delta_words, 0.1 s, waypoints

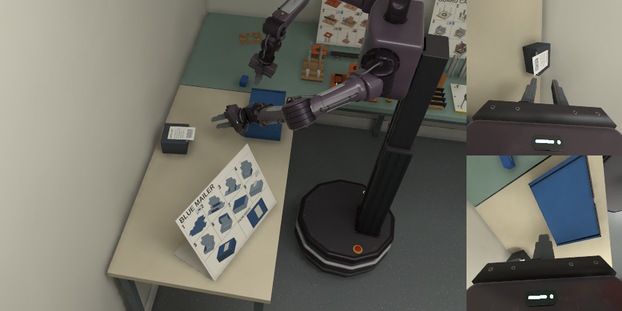R 103 1335 1574, -24 97 4, 85 23 -47, 0. L -68 1379 1366, -84 50 23, -48 -87 13, 30. Base. Camera 2382, 0 76 65, 100 0 0

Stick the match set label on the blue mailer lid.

R right 1 down 18 near 1 tipaway 0 open 1 L right 1 down 18 away 1 tipaway 0 B500500500
